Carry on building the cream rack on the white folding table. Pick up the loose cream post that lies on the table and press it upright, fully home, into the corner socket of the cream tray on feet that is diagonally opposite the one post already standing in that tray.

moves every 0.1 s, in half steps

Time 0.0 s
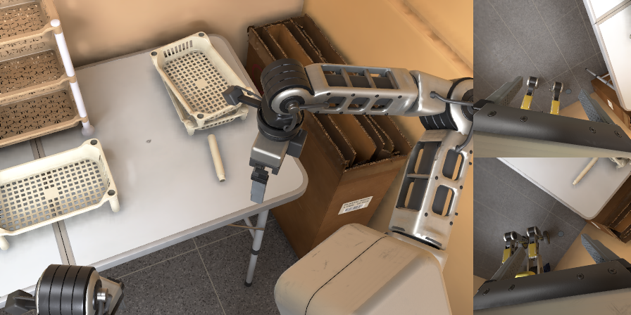C556 R525685368500600500537500593110e594649377 L460701300500600500537500593110e461661229

hold
R499500502
R498498513499504504500
R495496533499512511500
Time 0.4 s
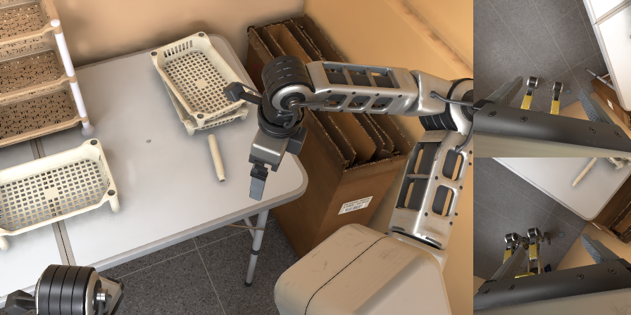C556 R525685370497600500540501592110e595650377 L460701300500600500537500593110e461661229

R492496557496520516500
R491498580493526519500e515542514
R494506598492532521500e515554516
R499518613492538523500e512568519
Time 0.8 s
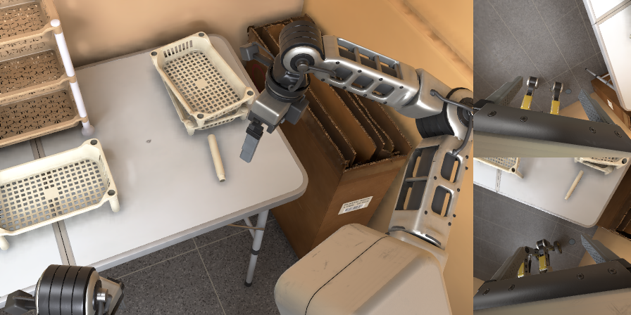C556 R523686389482598496557514581110e598660380 L460701300500600500537500593110e461661229

R503536627490544522500e505580522
R506556630486546517500
R505582626485546511500
R500606615483544505500e464592519
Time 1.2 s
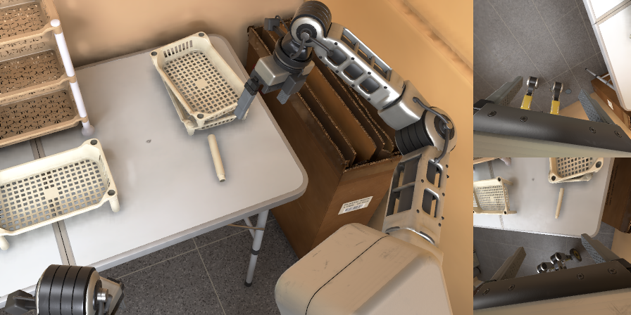C556 R524697413470595494576528558110e596679385 L460701300500600500537500593110e461661229

R492624597482538497500e450586515
R483632574482532489500e435578512
R468632552485526484500
R461628531489522478500
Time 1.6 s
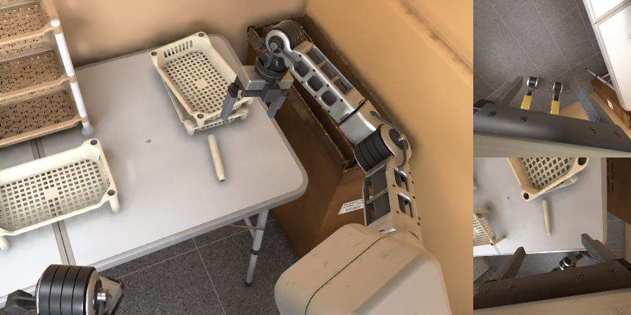C556 R519729431476596487591528531110e582696388 L460701300500600500537500593110e461661229

R459614515492516475500
R457594503494508475500
R457574496499504475500
R462556493502502479500
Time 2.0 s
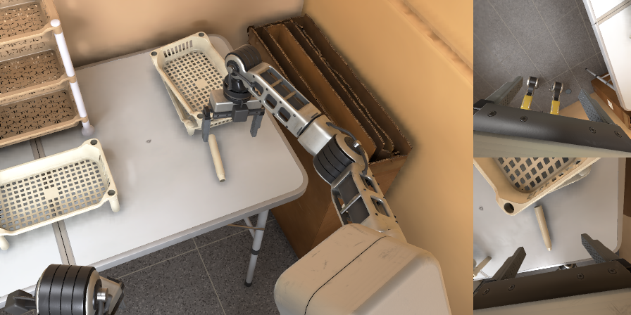C556 R511747431491598484596513525110e563703387 L460701300500600500537500593110e461661229

R470538492502500480500
R477524494504500484500
R484514495503500491500
R493508498503500495500
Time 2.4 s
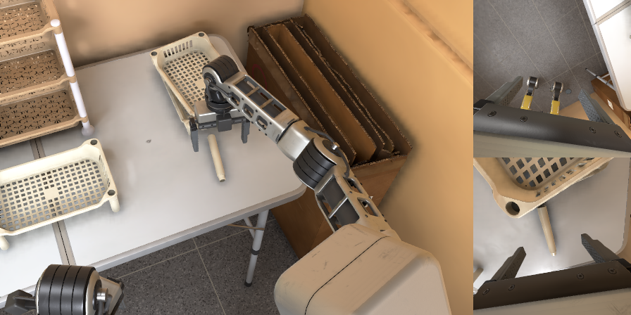C556 R506753430503599486597500525110e553704385 L460701300500600500537500593110e461661229

hold
hold
R497510497496500499460
R494522494493502498460
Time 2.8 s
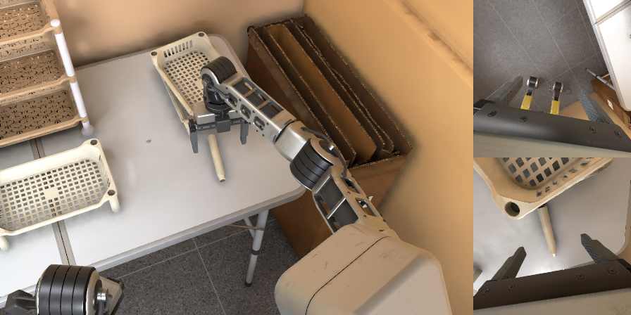C556 R505755429504599484597500524093e551704384 L460701300500600500537500593110e461661229

R493534492491504499460
R495542491491504499478
R497542490
R500538492
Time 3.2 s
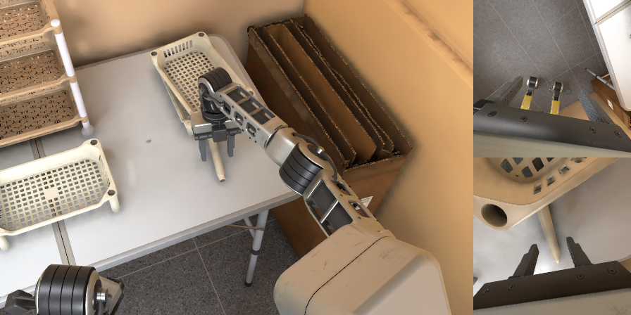C556 R504764427505598480597500522056e546705382 L460701300500600500537500593110e461661229

R501528496
R501516498
R501506498
hold
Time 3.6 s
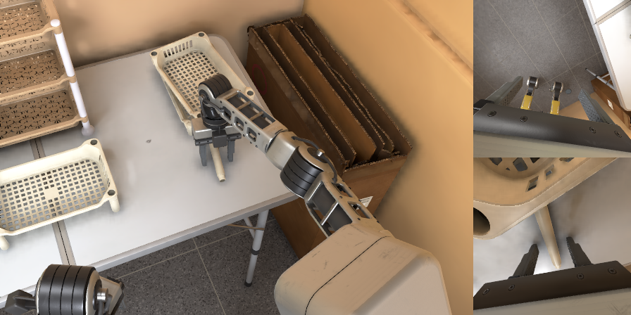C556 R504767427505598480597500523056e547707382 L460701300500600500537500593110e461661229

R500500500
hold
R500500500500500500460
R500500500500500500460
R500500500500500500460
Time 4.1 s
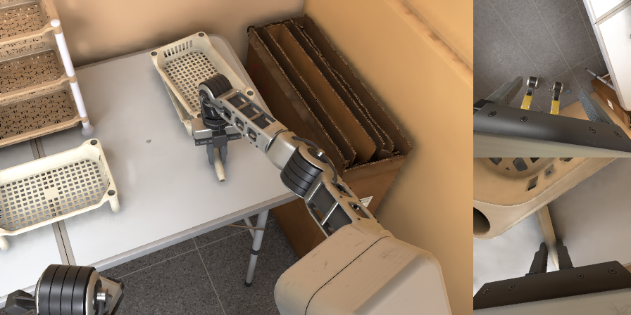C556 R505767427505598480597500522018e547707382 L460701300500600500537500593110e461661229

R500500500500500500481
R500498500
R498488501501498502500
R496474501503498503500
R491460499509494508500
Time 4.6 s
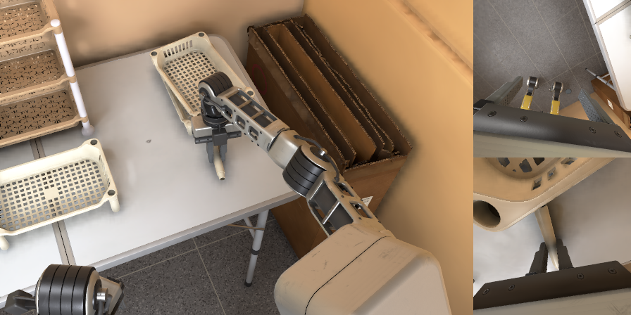C556 R504764427503598481597501523018e549706382 L460701300500600500537500593110e461661229

R481450493515486514500
R474444489518482519500
R469442487519482521500
R462444484520482523500
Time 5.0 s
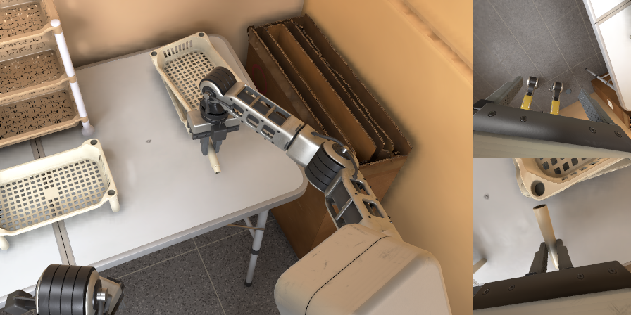C556 R499752425492600494593510536018e560707385 L460701300500600500537500593110e461661229

R457446482522482523500e526502503
R454452479521482521500
R449456478521482521500
R446460475522482523500
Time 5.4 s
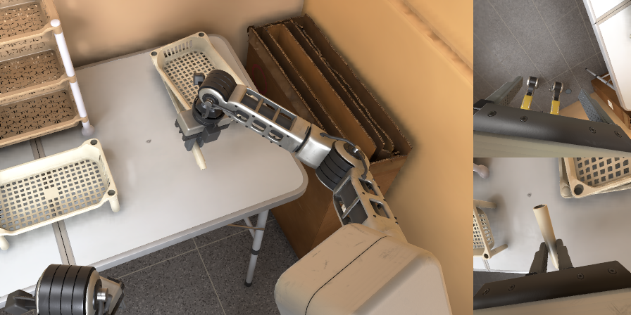C556 R490742421477597507586517548018e565707386 L460701300500600500537500593110e461661229

R446462473522482523500
R446464473520482523500
R443468471520482523500
R441472470521480521500
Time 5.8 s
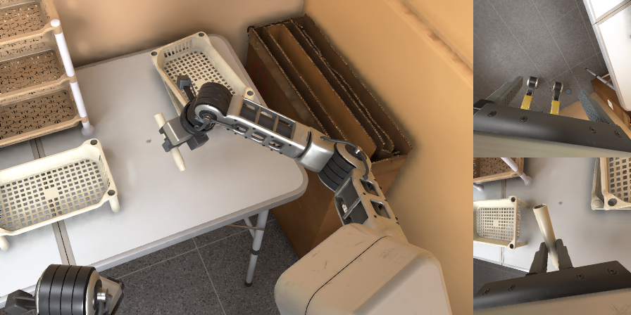C556 R476733414457588518573522565018e566708385 L460701300500600500537500593110e461661229

R443476469521480521500
R443480469522482523500
R444484469522482523500
R447486470522482523500
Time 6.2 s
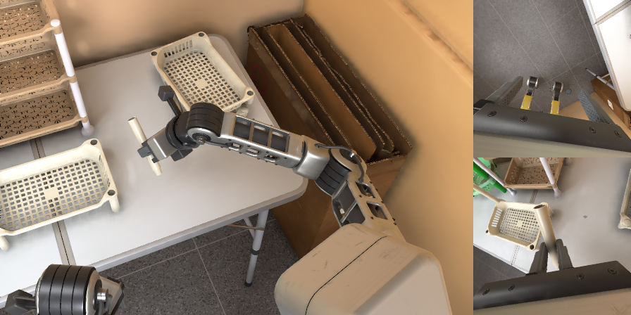C556 R464728407440576525559521578018e564711384 L460701300500600500537500593110e461661229

R449488470522482523500e493524490
R451492471522482523500
R456496472521482521500
R460498472521482521500
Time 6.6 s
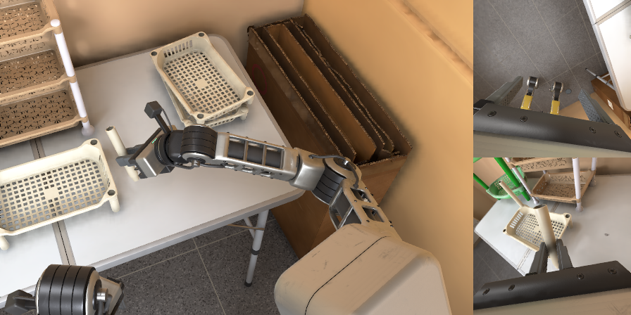C556 R454726401426562527546517587018e563715382 L460701300500600500537500593110e461661229

R463500476522482523500
R468504476522482523500
R475506478521482521500
R482510482521482521500
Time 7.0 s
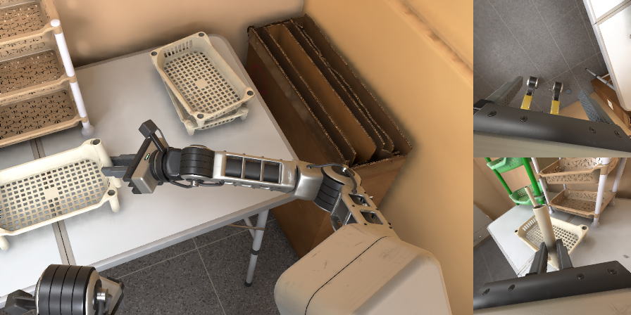C556 R446727395413543524529507595018e564719380 L460701300500600500537500593110e461661229

R488512487518484518500
R493510492512490513500
R494506495506494506500
R498504499
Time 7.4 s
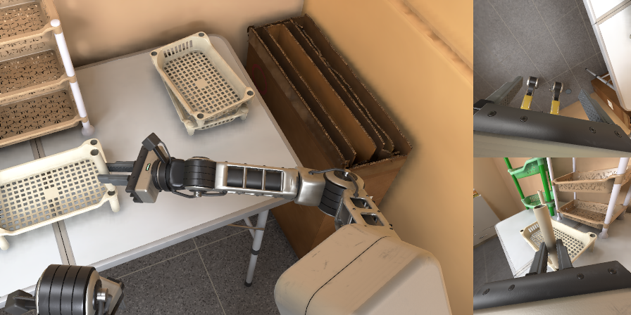C556 R444729393407532519520500598018e566722379 L460701300500600500537500593110e461661229

R498500501501500502500
hold
hold
R502502499501500504500
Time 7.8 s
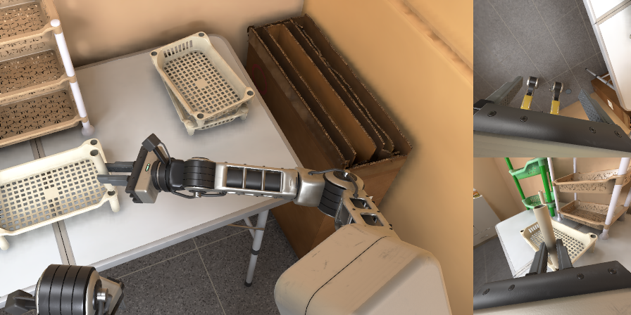C556 R443729393407531519520500598018e566722379 L460701300500600500537500593110e461661229

R504504499500500508500
R504506499501500510500
R502508499501500510500
R502508499501500510500
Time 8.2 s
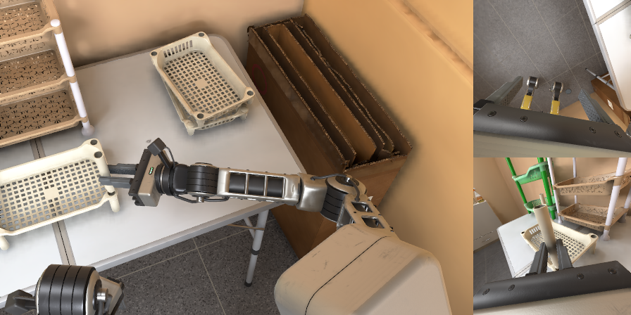C556 R444731393405524519520500598018e568725377 L460701300500600500537500593110e461661229

R502506499502500506500
R502506499
R500510500
R500512500
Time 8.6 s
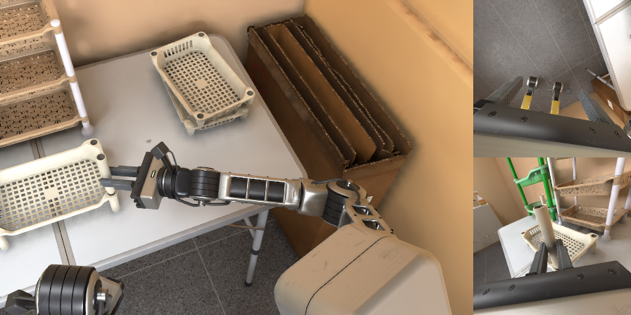C556 R444732393404521520520500598018e569727376 L460701300500600500537500593110e461661229

R500512500
R500514500
R499518502499500498500
R499528502
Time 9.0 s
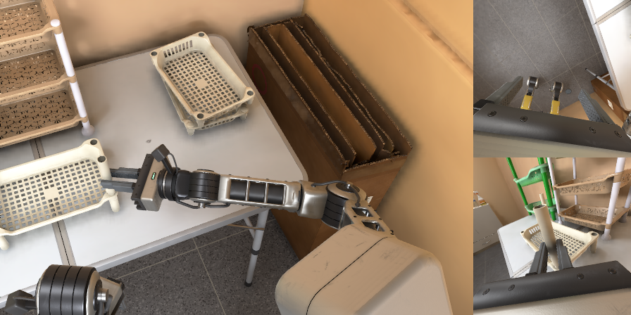C556 R444734393404521519520500598018e568728375 L460701300500600500537500593110e461661229

R498532501498500494500
R498536501
R498538501
R500536500
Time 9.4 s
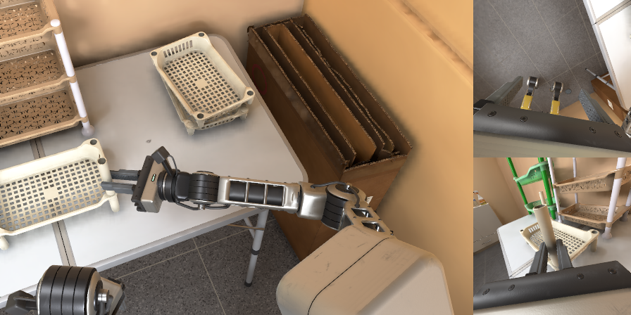C556 R444736393404521519520500598018e568729375 L460701300500600500537500593110e461661229

R498528501
R498528501
hold
hold
R500520500
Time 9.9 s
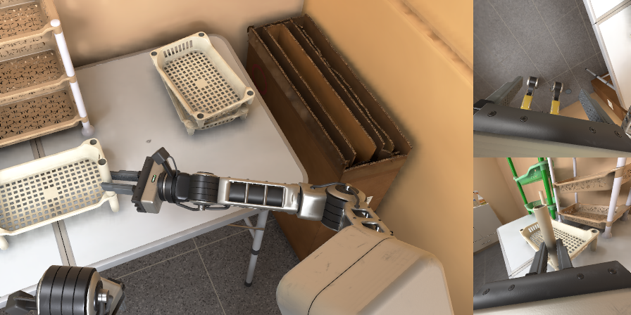C556 R444736393404521519520500598018e568729374 L460701300500600500537500593110e461661229

R500510500499500496500
R500504500499500498500
R501502502500500500540
R501500502500500500540
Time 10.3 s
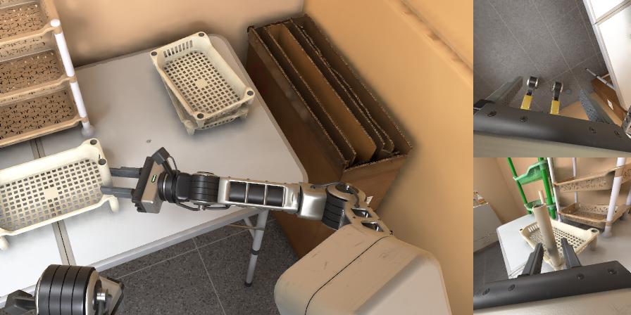C556 R444737393404521519520500598051e569729375 L460701300500600500537500593110e461661229

R500498500500500500525
hold
R502500499500500500540
R511498496500500500540
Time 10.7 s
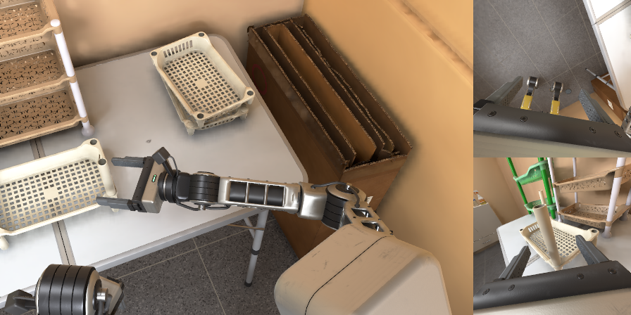C556 R445736393404521519520500598100e569729375 L460701300500600500537500593110e461661229

R527496494500500500520
R547490490
R562482490
R567474488
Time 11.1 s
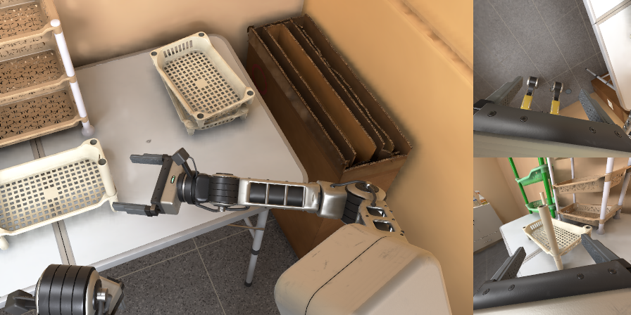C556 R456733391404521519520500598110e579727375 L460701300500600500537500593110e461661229

R561468488
R545470488
R527478494
R512490498
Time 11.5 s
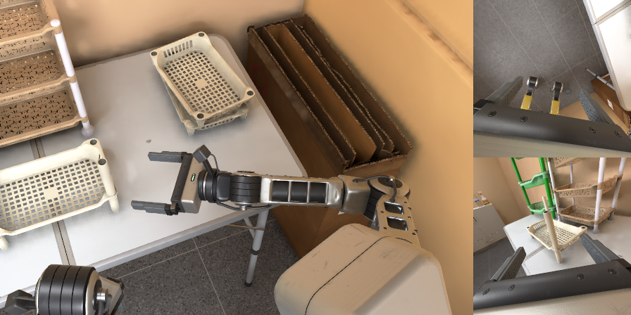C556 R465728389404521519520500598110e589723376 L460701300500600500537500593110e461661229

hold
R500500500
hold
hold
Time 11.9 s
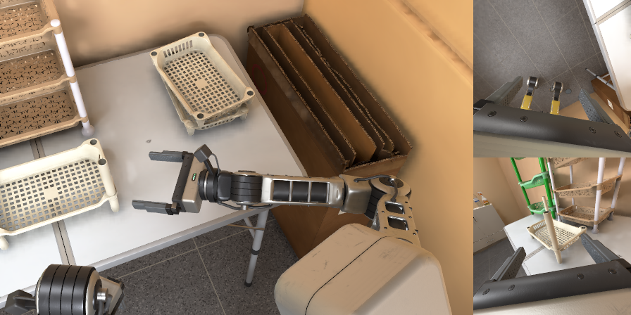C556 R465728389404521519520500598110e590722376 L460701300500600500537500593110e461661229

hold
hold
hold
hold
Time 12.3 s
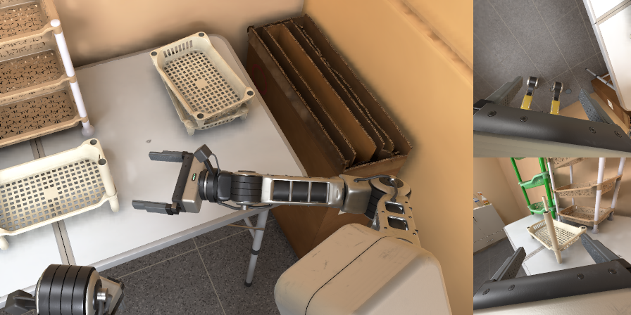C556 R465728389404521519520500598110e590722376 L460701300500600500537500593110e461661229

done
